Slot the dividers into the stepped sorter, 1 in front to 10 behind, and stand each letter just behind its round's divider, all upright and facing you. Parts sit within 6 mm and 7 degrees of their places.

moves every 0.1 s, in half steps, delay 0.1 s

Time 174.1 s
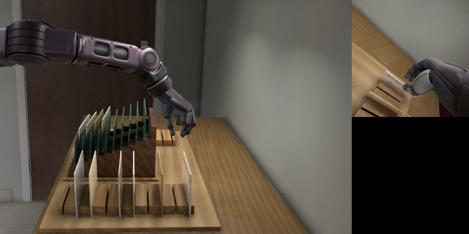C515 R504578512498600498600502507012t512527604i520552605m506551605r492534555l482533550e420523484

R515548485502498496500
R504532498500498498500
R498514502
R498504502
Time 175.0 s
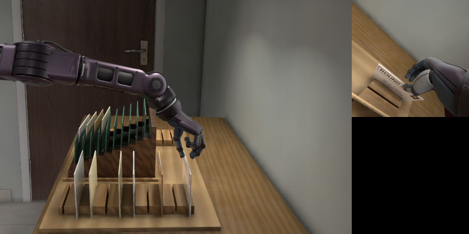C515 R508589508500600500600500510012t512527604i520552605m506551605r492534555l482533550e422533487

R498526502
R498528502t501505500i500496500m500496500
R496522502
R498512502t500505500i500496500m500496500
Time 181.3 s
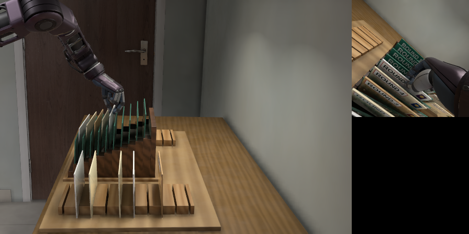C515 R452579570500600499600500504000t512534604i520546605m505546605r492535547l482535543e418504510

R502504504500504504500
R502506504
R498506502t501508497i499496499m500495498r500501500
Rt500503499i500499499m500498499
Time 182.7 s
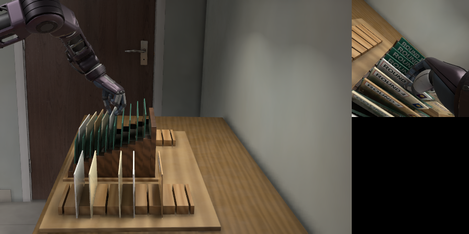C515 R452580571498600499600502501006t512530604i520549605m505549605r492534549l482535544e419505511

Rt501499500l500499503
R500500502i500501500
R500498502r499500503l501500503
R500492502
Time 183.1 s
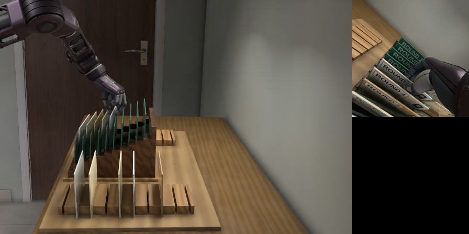C515 R452580571498600499600502501008t513529604i520550605m505550605r492533554l482533547e419505511

R498482500
R498468500l500500501
R496456494
R493444472500498500500
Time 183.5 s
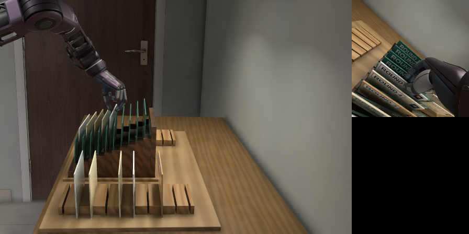C515 R452577571498600499600502501008t513529604i520550605m505550605r491533556l482533550e418503510

R487438445500494498500t500498500i500502500m500502500
R482452415500490498500
R479472395502490498500e463480388
R479492385502492498500
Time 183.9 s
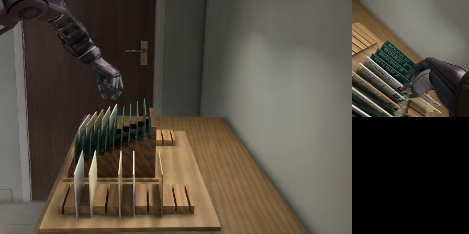C515 R450565557499600499600501506011t513527604i520552605m505552605r491533556l482533550e413497497

R479506385500494498500
R479518389
R479526391e455552388
R479532393e449566388
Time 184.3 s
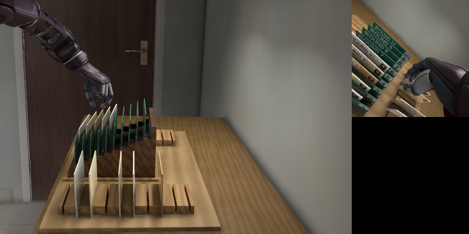C515 R446567533500600500600500509012t513527604i520552605m505552605r491533556l482533550e405499472

R481540393e441580393
R481548397e434590403
R482556405e430586419
R485564425e441578441
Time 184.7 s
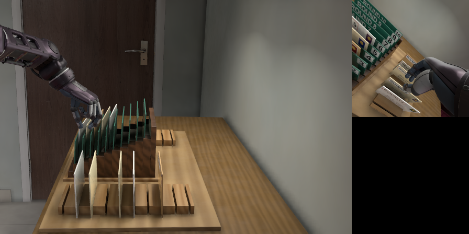C515 R442576511500600500600500509012t513527604i520552605m505552605r491533556l482533550e393515450

R488566449e458562462
R495552474e477540479
R498534492500500500500e492520492
R500518500
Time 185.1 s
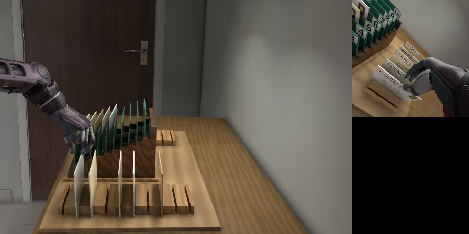C515 R441588501500600500600500509012t513527604i520552605m505552605r491533556l482533550e384528442

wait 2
R498498502
hold
R498502504
R500510504
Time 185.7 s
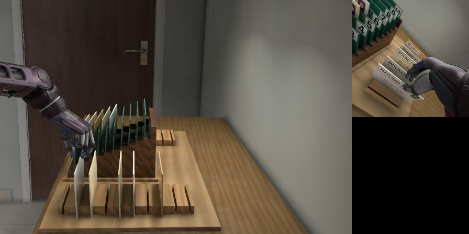C515 R440589501500600500600500509012t513527604i520552605m505552605r491533556l482533550e384529442

R500520504
R500528502e504520502
R498528502t500505500i500496500m500495500e502522500
R498518500
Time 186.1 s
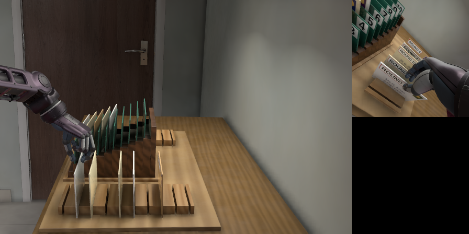C515 R441593501500600500600500509012t513527604i520552605m505552605r491533556l482533550e385530442

R500508502t500505500i500496500m500495500
Rt500504500i500496500m500495500
Rt500504500i500496500m500495500
R498500502t500502500i500496500m500499500
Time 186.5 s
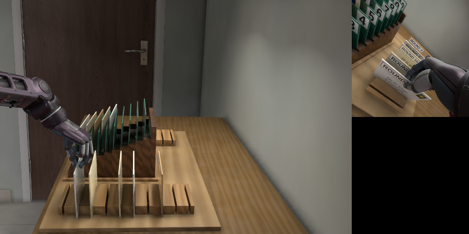C515 R441596501500600500600500509002t513532604i520548605m506546605r491533556l482533550e385532442

Ri500496500m500499499
Rt501506498i499499499m499497498r500500499
R498494502t501511496i498497498m499494497r500500498l500500498
R498482502t501514494i498496497m499493497r500500497l501500498
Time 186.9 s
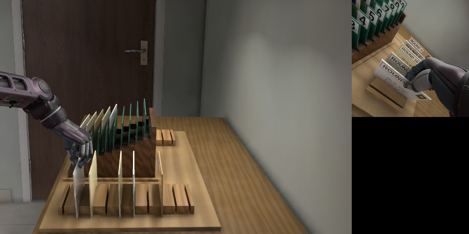C515 R441596501500600500600500509000t513532605i520545606m506545605r491533556l482533550e385532442

R500460502t501513495i499495498
R500436504r500500498l501500498
R503414514r500500498
R505400530i499494498r500500498l500500498
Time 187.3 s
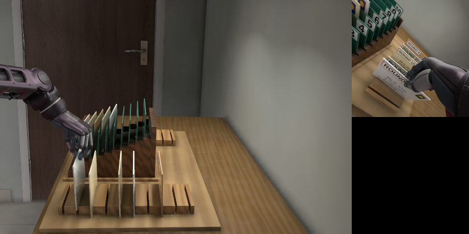C515 R441588501500600500600500509000t512534604i520546605m505545605r491533553l483533548e384530441

R510394546
R515398559r500500498l500500498e540436536
R517404569e544422550
R517410577e539406562
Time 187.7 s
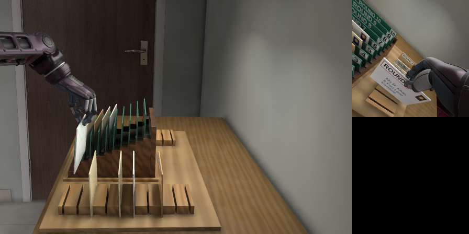C515 R442570508500600500600500509000t512534604i520545605m505545605r492533551l482533546e389520446

R518420583r500501498l500501498e535406572
R518428591e532410583
R520436597e530420591
R523446601500498498500e530438595
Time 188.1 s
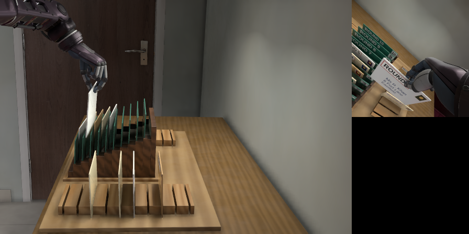C515 R446551526500600500600500509000t512534604i520545605m505545605r492534549l482534544e397501461

R523456607500498496500r500501499l500501499e532454599
R523468611498498496500e525454609
R523484613498498496500e523464613
R523498615500498494500e527484613
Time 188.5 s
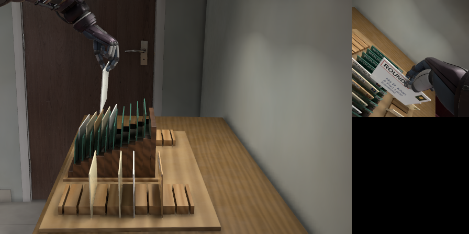C515 R451541548501600499599499510000t512534604i520545605m505545605r492535548l482535543e403489482

R521520601
R518542579500500498500t501511496r500501499
R510548552500500498500e530530549
R503540524
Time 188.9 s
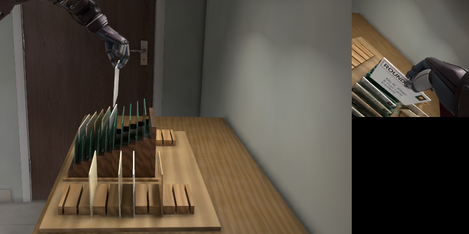C515 R456545568503600498599497511000t512534604i520545605m505545605r492535547l482535542e409489503

R498526506
hold
hold
hold
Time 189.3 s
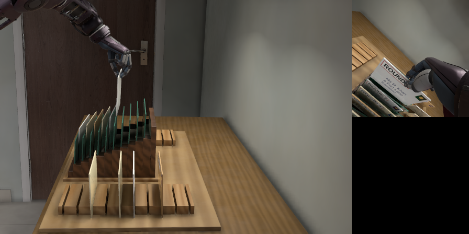C515 R457551571504600498599496511000t512534604i520545605m505545605r492536547l482535542e412492506

R500502500500498496500
R500508500502496492500
R498514500
R498520502
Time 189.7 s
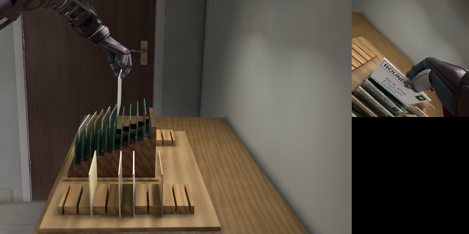C515 R457552571507600499599494512000t512534604i520545605m505545605r492536547l482535542e412492505

R498536502500502502500
R498552502498504504500
R498566502498504504500
R500574502500506502500
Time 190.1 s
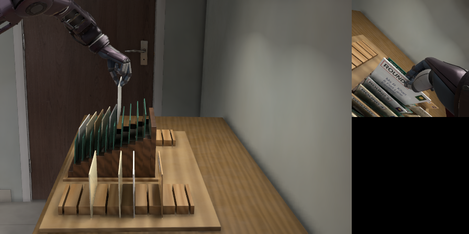C515 R457559571506600499599494511000t512534604i520545605m505545605r492536547l482535542e414496506

R500570500500506502500
R498560500500504502500
R498542502500502502500e516536501
R498526502e514532497
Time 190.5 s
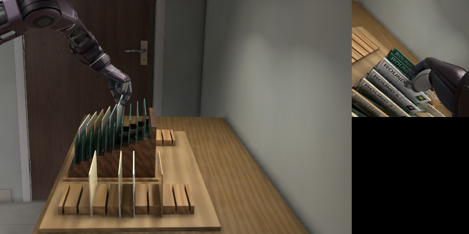C515 R457572571504600498600496508000t512534604i520545605m505545605r492536547l482535542e418503509

R498512500500502500500e508518496
hold
hold
hold
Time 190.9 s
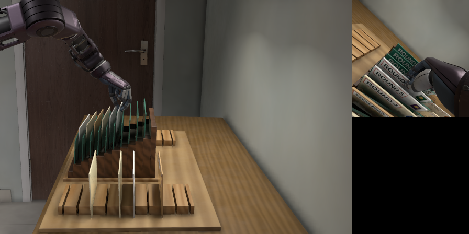C515 R457577571503600498600497507000t512534604i520545605m505545605r492536547l482535542e420507508

hold
R500500502
R502502502500502502500
R500506502t500511496i498493497
R498506502t500508497i499495498m500495498
Rt500503499i500498499m500498499
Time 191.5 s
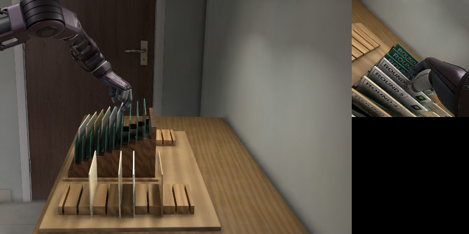C515 R458577571503600498600497506000t512534604i520545605m505545605r492536547l482535542e420508508

Rt500499500i500501500m500501500
Rt500497500i500504500m500504500
Rt500497500i500504500m500504500
hold
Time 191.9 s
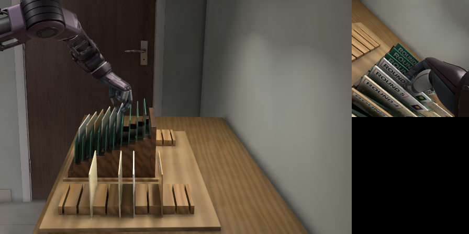C515 R458578571502600498600498506003t512531604i520547605m505547605r492536547l482535542e420508508

Rm500502500r500499502l500500502
Rt500499500r500499505l500499502
Rr500499504l501498505
Rl500499503
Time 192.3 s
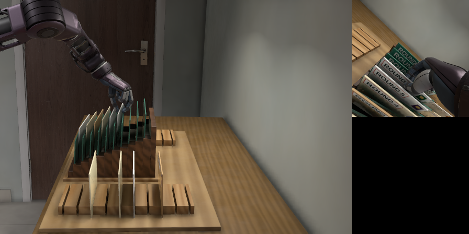C515 R458578571502600498600498506007t512530604i520550605m505549605r492535549l481535544e420508509

Rr500498503l501498503
Rl501499502
Rl501499502
R500500502r500500502
R500498502l500500501
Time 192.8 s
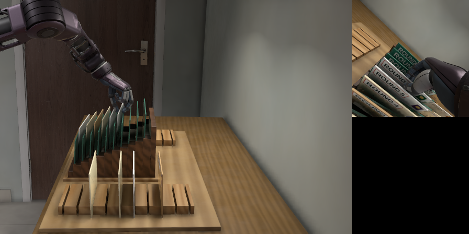C515 R458578571502600498600498506007t512529604i520550605m505550605r492533553l482532548e420508509

R498492502
R498482502r500501501
R498468500l500501501
R500456496
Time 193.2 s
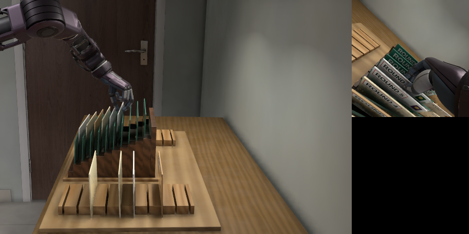C515 R458577571502600498600498506007t512529604i520550605m505550605r492533555l482532549e420507508

R505444474
R512438445498500500500t500497500i500502500m500502500
R516454415
R521474397
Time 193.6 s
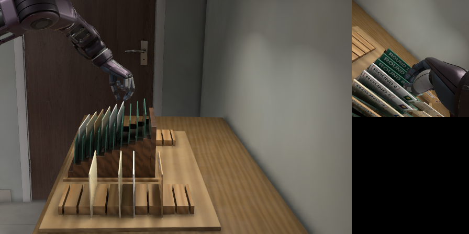C515 R459568567503600498600498506008t512529604i520550605m505550605r492534555l482533550e417502502

R525496389
R523512391
R523524393500500502500e474522415
R523530395500498502500e472528421
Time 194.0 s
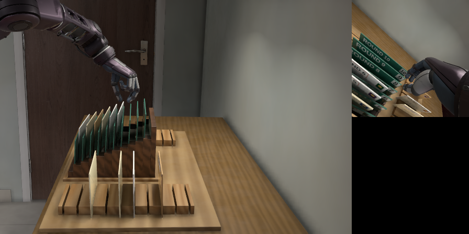C515 R464564543502600498600498506012t512527604i520552605m505552605r492534555l482533550e412503482

R523536395502496502500e471534425
R523542397
R526550403500498502500e477552439
R524558413500498502500e482562447
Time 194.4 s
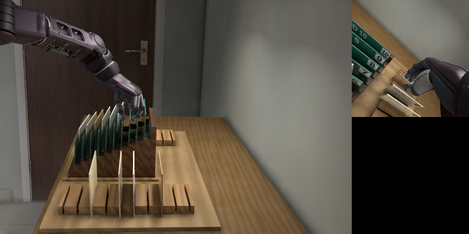C515 R470572521501600499600499508012t512527604i520552605m505552605r492534555l482533550e407510467

R521566429e486556461
R514564451500498500500e493540478
R505552476e500526492
R500534494
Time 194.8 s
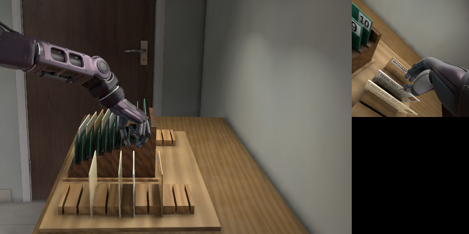C515 R474583507500600500600500509012t512527604i520552605m505552605r492534555l482533550e404521459

R498516502
hold
hold
hold
